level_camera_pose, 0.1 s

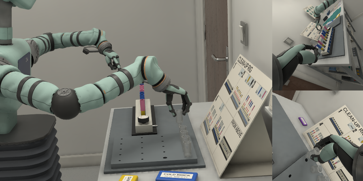R 111 474 1454, 6 100 1, 95 -7 30, 19, tips 13 24 104, 20 55 105, 5 55 105. L -120 431 1946, 17 97 -20, -62 26 74, 0, tips 28 -65 80, 24 -92 102, 5 -34 53. Base. Camera 576, -2 26 97, 100 7 0
R528618614506600501595493530019t500500500i500500500m500500500 L470608736517597480438526574000t500500500i500500500m500500500 B500500500

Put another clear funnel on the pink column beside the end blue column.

R524614624506600501595494530004t500505499i499497499m500497499 Lt500499500m500499500
